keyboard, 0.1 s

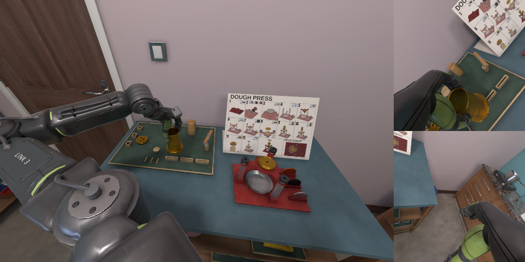R 498 322 -61, 0 100 0, 78 0 63, 96, tips 15 -12 123, 21 106 124, 4 106 125, -13 107 122, -28 104 102. L -97 379 464, -1 100 0, -43 0 -90, 49, tips 15 -16 124, 24 -79 125, 6 -80 125, -10 -42 56, -22 -42 51. Base. Head 51 38. Camera 573, 0 62 79, 100 0 0

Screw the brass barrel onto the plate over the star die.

L> d21 r7 s6 q7 x15
